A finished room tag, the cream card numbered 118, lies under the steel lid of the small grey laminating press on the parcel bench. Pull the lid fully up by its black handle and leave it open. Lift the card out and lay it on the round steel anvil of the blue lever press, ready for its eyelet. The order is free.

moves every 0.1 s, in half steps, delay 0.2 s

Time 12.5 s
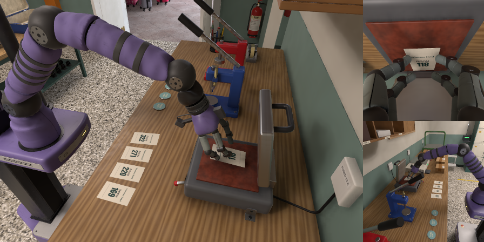C541 R528626364549586488523500597042t519471647i518529646m482523646r482477646e419551392

R497500495
hold
hold
hold
R490500528
R481500557500500497500
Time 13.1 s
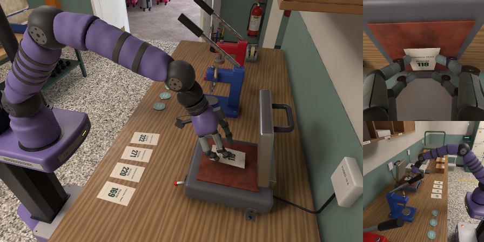C541 R528626364549586488523500597042t519471647i518529646m482523646r482477646e419551392

R473498585498500496500
R469500599
R470504600500500497500
R473506597500500497500
R473506597500500497500
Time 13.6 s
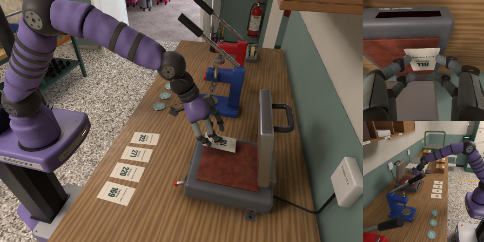C541 R523627381551585488523500597042t519471647i518529646m482523646r482477646e413545401

R475506602500500497500
R475508602498500496500
R475510602
R478512604500500497500
R479514603500500497500
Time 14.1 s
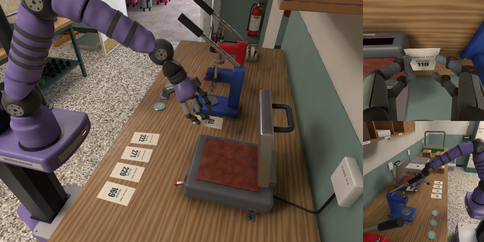C541 R515629408554583487523500597042t519471647i518529646m482523646r482477646e407540416

R479516603500500497500e486506569
R480516604500500497500e488510571
R482518602498500496500e490514565
R491520597498500496500e497520563
R515524588
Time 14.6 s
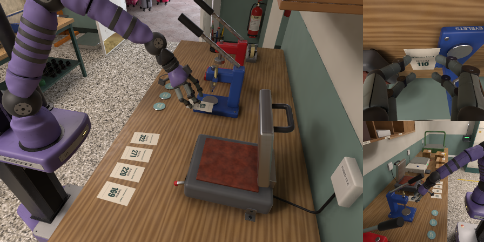C541 R510633436557581487523500597042t519471647i518529646m482523646r482477646e402541434

R534524571500500497500
R552522541
R558520518
R546520502
R527520496
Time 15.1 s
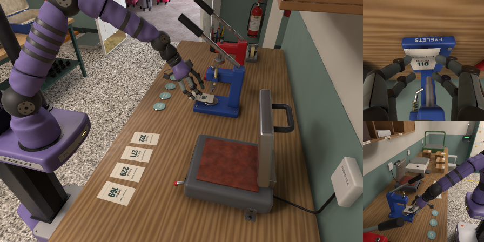C541 R515639457559580486523500597042t519471647i518529646m482523646r482477646e407549447

R510512498
hold
R497498500
R501498496500500500500
R502500494
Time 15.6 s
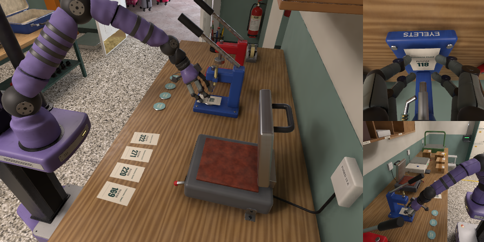C541 R522643458559580486523500597042t519471647i518529646m482523646r482477646e413554448

R501498496
Rt500503499i500495499
Rt500499500i500499500m500505501r500495501
R500496500t500491500i500508500m500514501r500486501
R499496502t500486500i500514500m500519501r500481501
